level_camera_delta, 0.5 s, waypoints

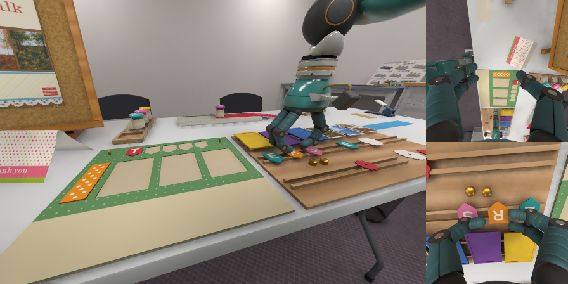R 185 147 289, -2 100 -1, -97 -2 -25, 35, tips 0 -27 130, 12 26 131, -12 25 130. L -361 -115 130, 0 100 0, -25 -1 97, 67, tips 0 43 146, 12 -41 146, -12 -41 146. Base. Head -14 24. Camera 930, 0 41 91, 100 0 0

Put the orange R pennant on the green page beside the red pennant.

R497505498t500500500i500500500m500500500 L500500501499500500501t500500500i500500500m500500500 B500500500 E503499
